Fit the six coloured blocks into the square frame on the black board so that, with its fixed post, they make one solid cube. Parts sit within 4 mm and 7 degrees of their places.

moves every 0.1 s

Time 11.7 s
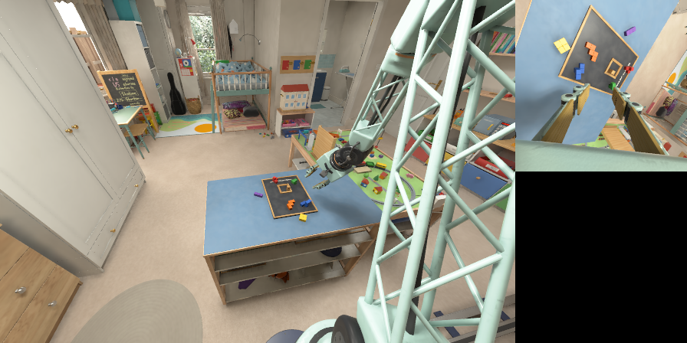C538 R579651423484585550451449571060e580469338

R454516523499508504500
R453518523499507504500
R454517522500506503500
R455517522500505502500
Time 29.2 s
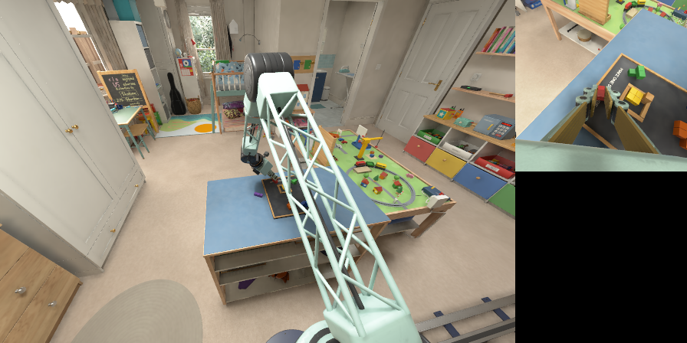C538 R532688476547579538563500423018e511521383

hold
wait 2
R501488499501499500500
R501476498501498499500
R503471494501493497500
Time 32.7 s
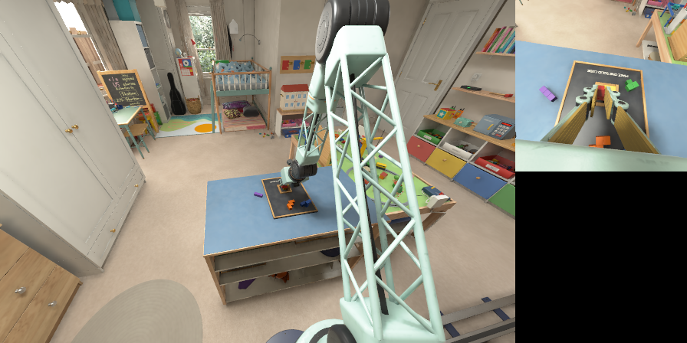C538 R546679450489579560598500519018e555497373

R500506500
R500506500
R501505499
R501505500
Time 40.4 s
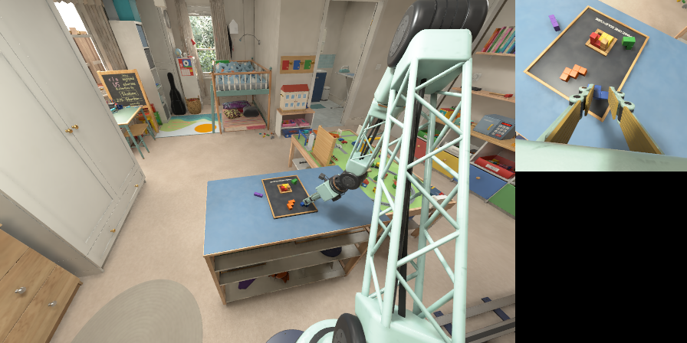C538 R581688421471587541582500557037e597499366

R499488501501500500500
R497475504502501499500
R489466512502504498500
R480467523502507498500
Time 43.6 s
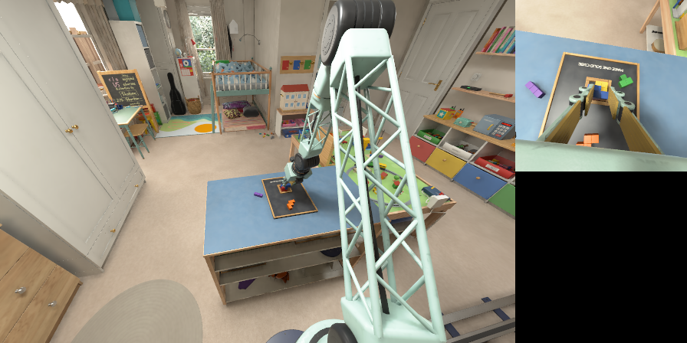C538 R553683453491587549598499519037e559498373

hold
hold
hold
R500500500500500500515
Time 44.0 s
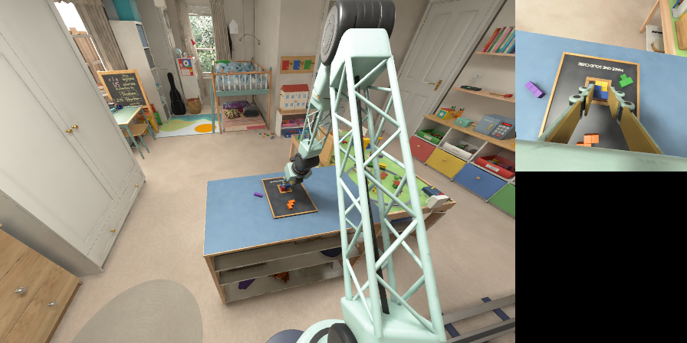C538 R553683453491587549598499519037e559498373

hold
hold
hold
hold
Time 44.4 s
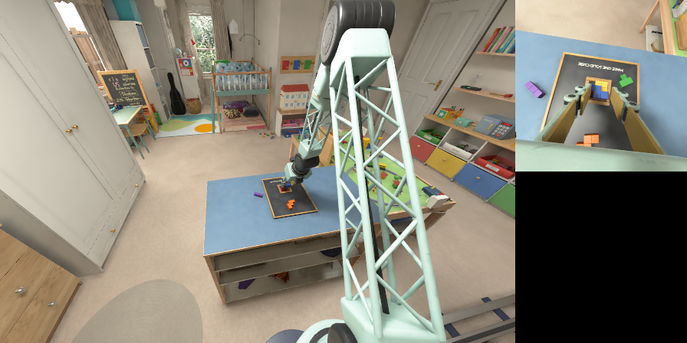C538 R553683453491587549598499519052e559498373

hold
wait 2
R501490494
R504480490500499500503
R510476493502495501500
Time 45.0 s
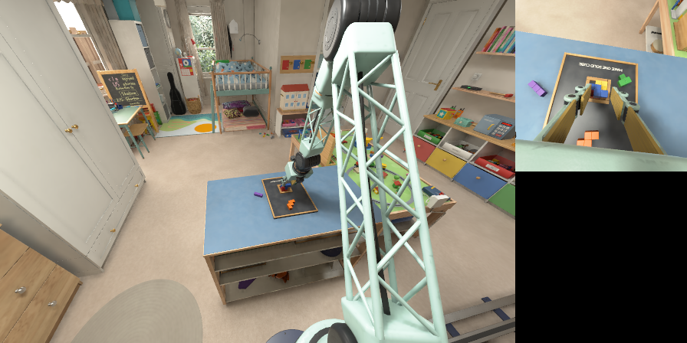C538 R554679451491587549598499520052e559494370

R517482502504490502500
R520491509505487503500
R521496513505485503500
R520502516504484503500
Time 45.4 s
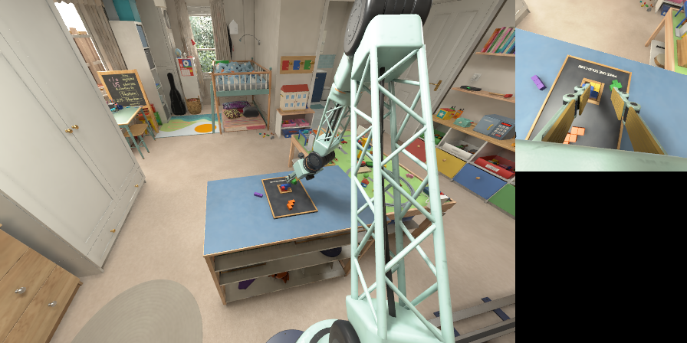C538 R561674454480583552593499536055e571493368

R520504517504484503500
R518506518504484503500
R516509518503483502500
R512511517502485501500
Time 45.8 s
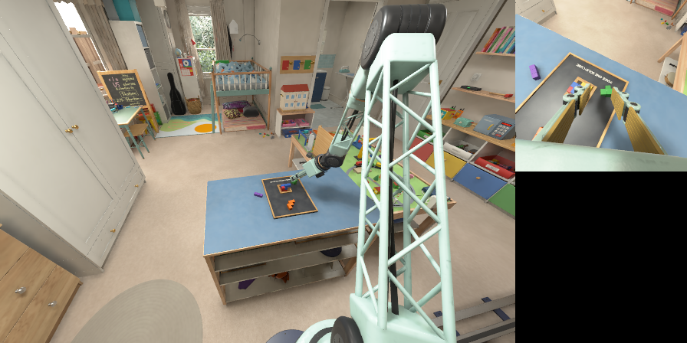C538 R569676461466580549582500557055e585501372

R507513515501488501500
R502513513501492500500
R498512509501496500500
R497506505
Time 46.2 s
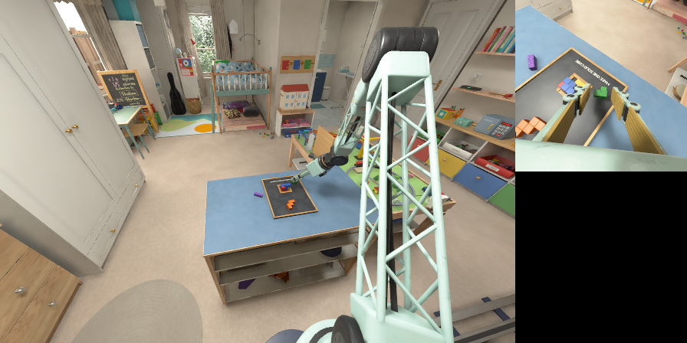C538 R570682466459580544574501568055e590509377

R498503501
hold
hold
R500501501
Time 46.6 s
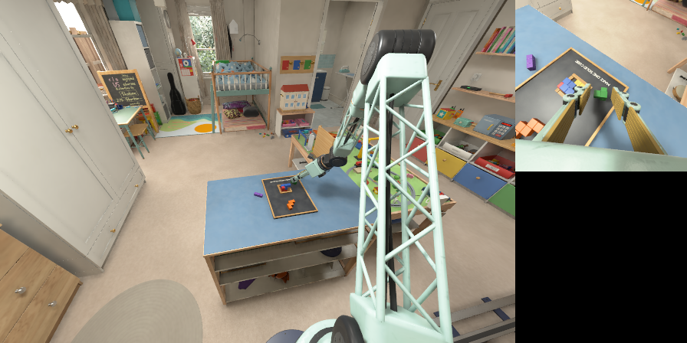C538 R570682466459579545574500567055e590510377

R498504503
R496507504
R495509505
R495508505
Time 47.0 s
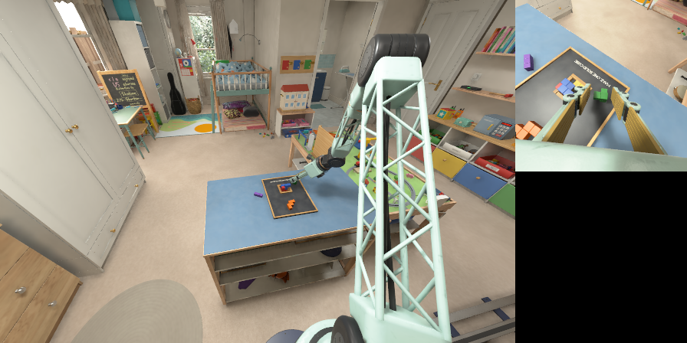C538 R568685468459579545574500568055e589512379

R496507505
R497506503
R499504502
R499503502
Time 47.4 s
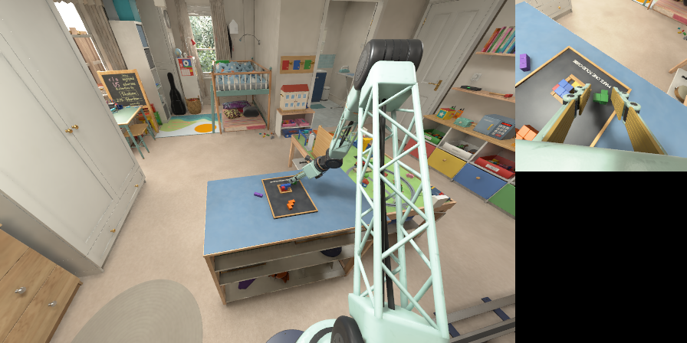C538 R567687469459579545574500567055e588515381

hold
hold
hold
R500500500500500500460
R500500500500500500460
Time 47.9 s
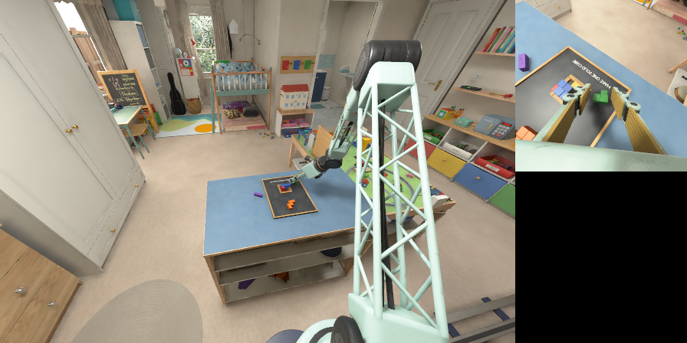C538 R567688470459579545574500567055e588515381

R500500500500500500460
R500500500500500500460
hold
hold
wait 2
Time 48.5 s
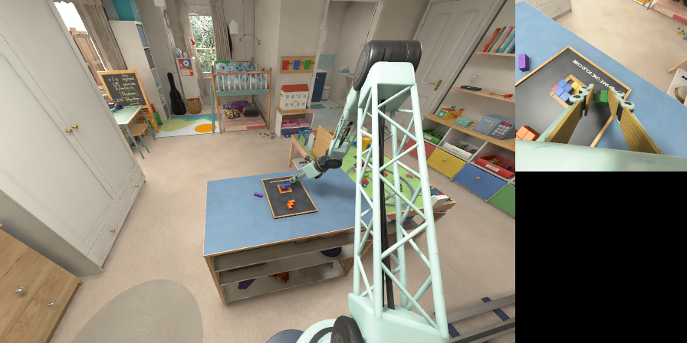C538 R567688470459579545574500567037e588515381

R499488499501501500500
R498476499502503500500
R493466495502508501500
R488467493501513502500
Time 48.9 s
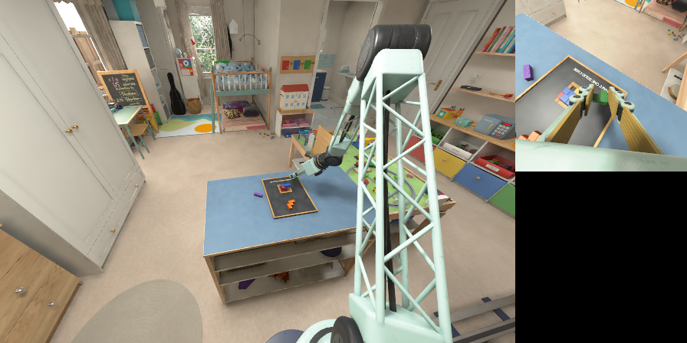C538 R565678468462578550579499561037e586508377

R484473490501516502500
R484479489501517501500
R484486489500517500500
R484489489499516500500
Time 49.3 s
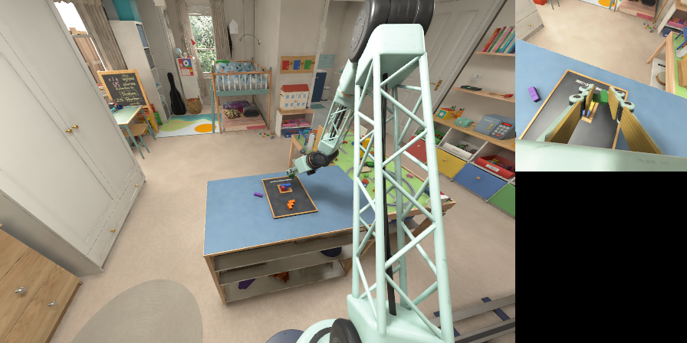C538 R558669464474576559592500540037e574496370

R485494490498515499500
R486499491498514499500
R488503492498511499500
R491508494497509499500
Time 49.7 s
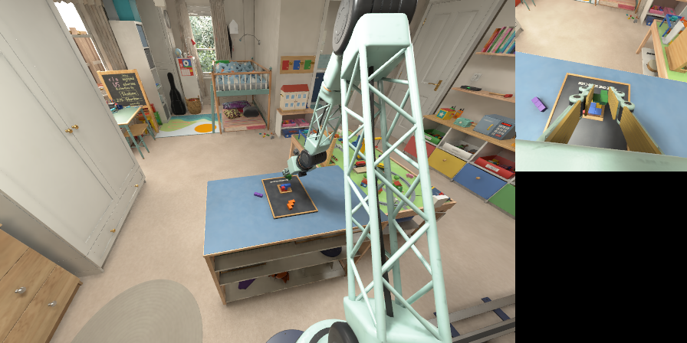C538 R553669460486578561597500522037e563492368

R495510497
R498510499499502499500
R500506500
hold
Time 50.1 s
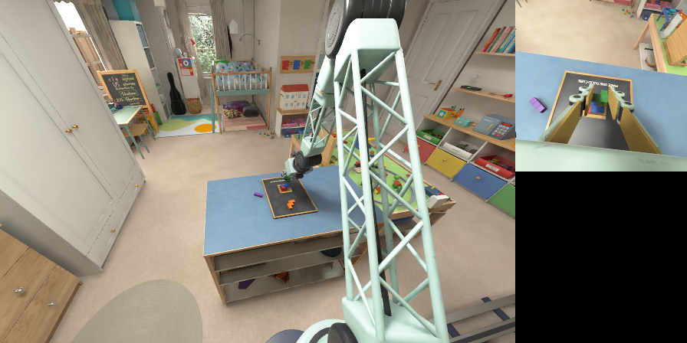C538 R552673460489579560598499519037e560494370

hold
R500500500
hold
R500502500500500501500
R500504500
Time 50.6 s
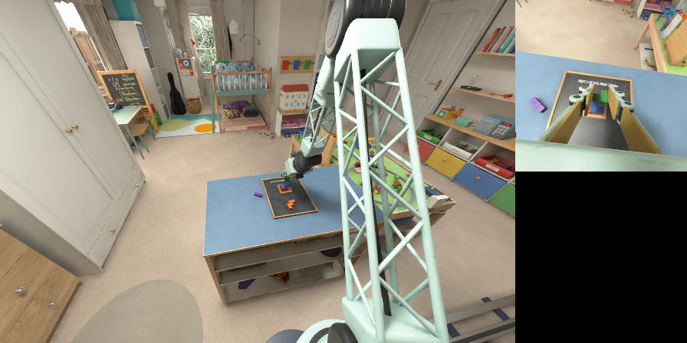C538 R552673460489579560598500519037e560494370

R500505500
R500505500
R500505500
R500505500
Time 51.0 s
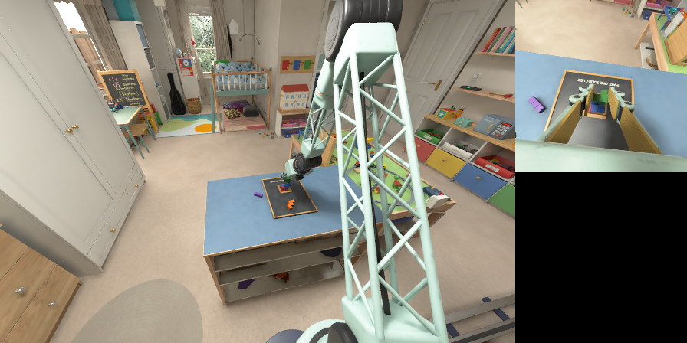C538 R552675460488579560598500519037e560496372

R500505500
R500506500
R500506500
R500505500
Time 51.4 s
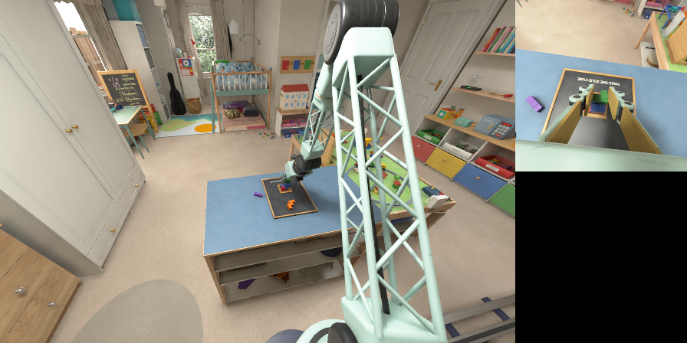C538 R552677460488579560598500519037e560498373

R500505500
R500505500
R500505500
R500504499
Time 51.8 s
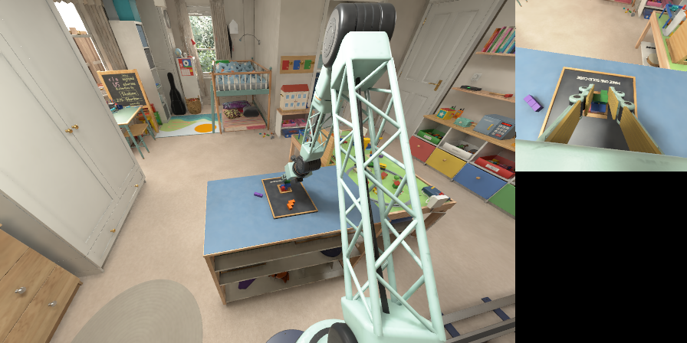C538 R552679460488579560598500519037e560500374

R500505499
R500505499
R499506499
R499505499
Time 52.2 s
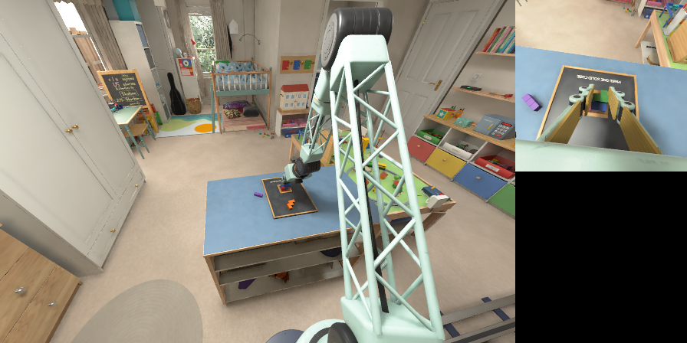C538 R552682459488579560598500519037e560501376

R500505499
R500505500
hold
R500501500499500500500
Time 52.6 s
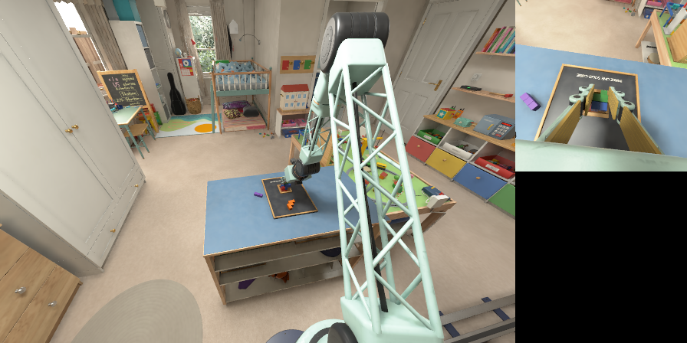C538 R552683459488579560598500519037e560503377

hold
hold
R500501500500500500515
hold
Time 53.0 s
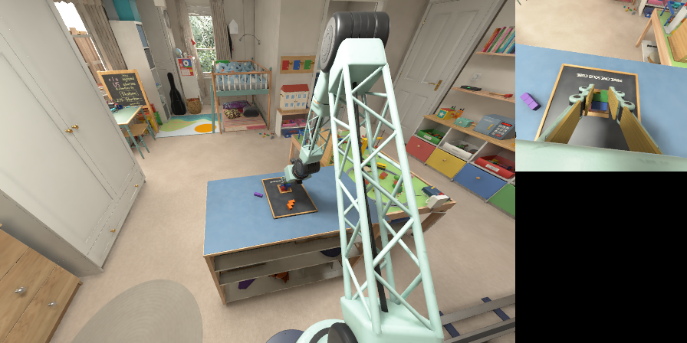C538 R552683459488579560598500519038e560502377

R500500500500500500500
hold
hold
hold
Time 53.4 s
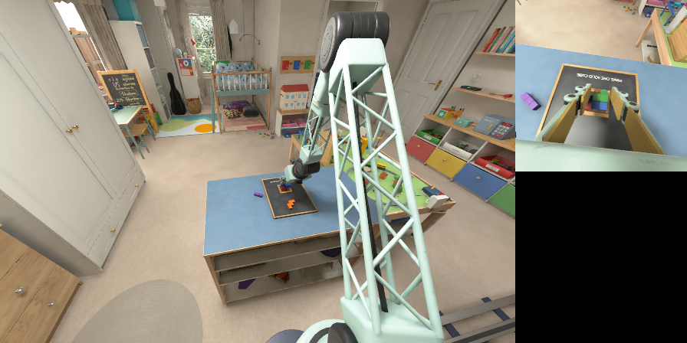C538 R552683459488579560598500519052e560502377

R501491493
R502482485500501500500
R501476477500505501503
R497479473500510502503
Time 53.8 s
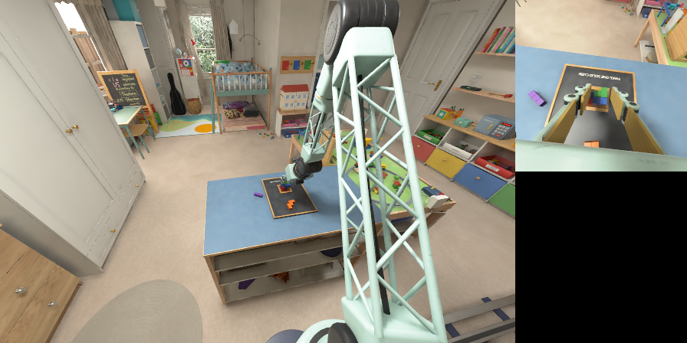C538 R552677454489579560599501516052e560496372

R493486471500516503503
R490492472501521503500
R488499474501523501500
R488501474501523499500
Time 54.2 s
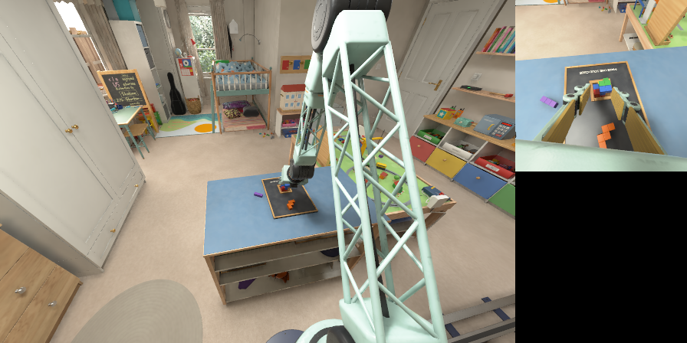C538 R549673442502578563599506490055e548491367

R488502474501522498500
R489504475502522496500
R489505475502522494500
R489506476502522493500
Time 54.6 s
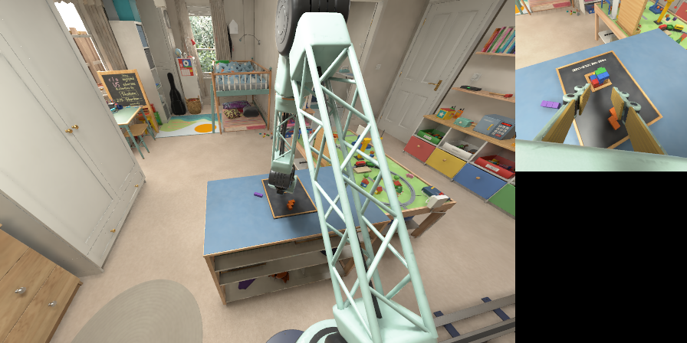C538 R544674432523575561592504460055e527493366

R489507477503523493500
R489508477503523493500
R490509478503524492500
R491511478504525492500
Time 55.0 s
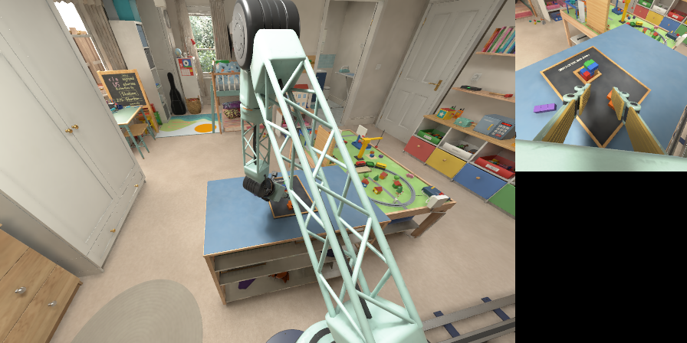C538 R540676422548570553575499434055e505500366

R492513479504527493500
R494515479504528494500
R499517483504526495500
R503519489503522496500
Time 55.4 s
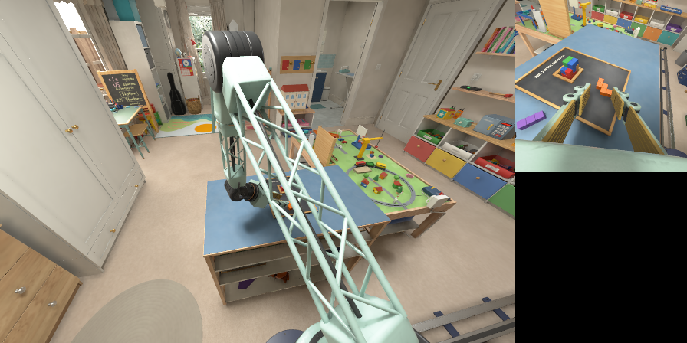C538 R538682414570562535545500411055e488513368

R507517495501515498500
R507513500
R506507501500502500500
hold
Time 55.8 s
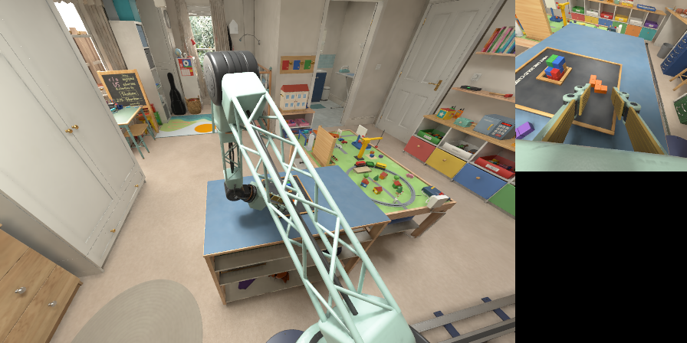C538 R541687413575561526533500406055e487520373

hold
R505503502
R510507504
R512509505
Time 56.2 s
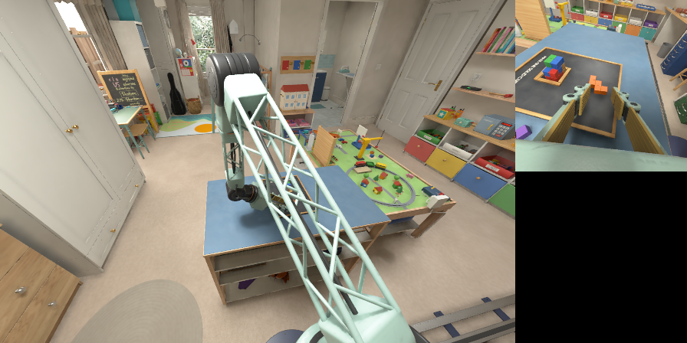C538 R543689414575561525532500405055e488521374

R511508504500499500500
R509508503
R508507502
R505504502
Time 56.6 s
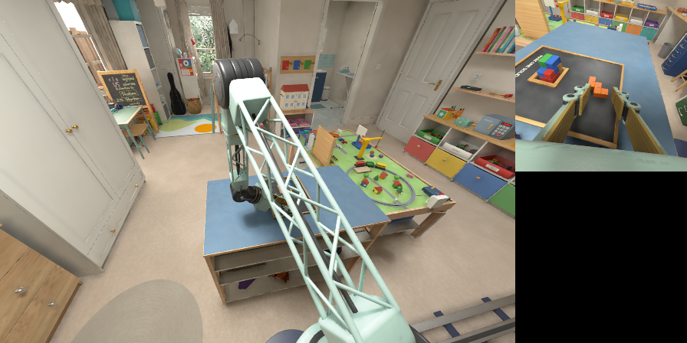C538 R547692415575561526533500406055e491524377

R503502501
R501501501
hold
R500500500
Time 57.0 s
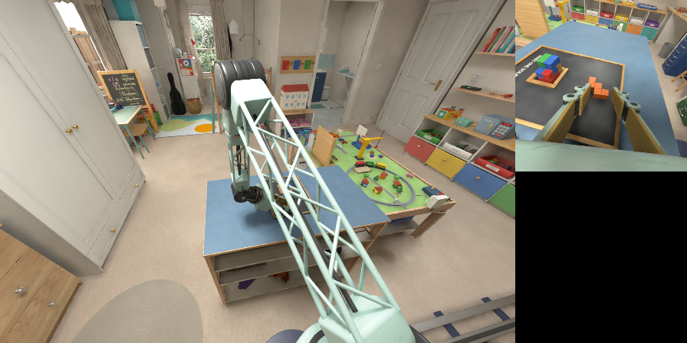C538 R548693416575561526533500406055e492525378

hold
R500500500500500500460
R500500500500500500460
R500500500500500500460
hold
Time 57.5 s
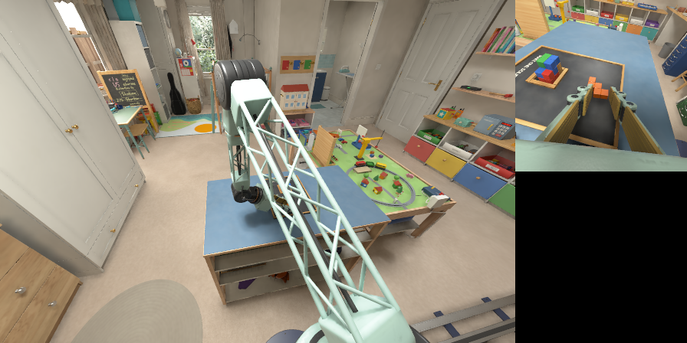C538 R548693415575561526533500406038e492525378

R500500500500500500460
R500500500500500500490
R500500500500500500490
R500500500500500500490
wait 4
R500489501500499502500
R500477503501498505500
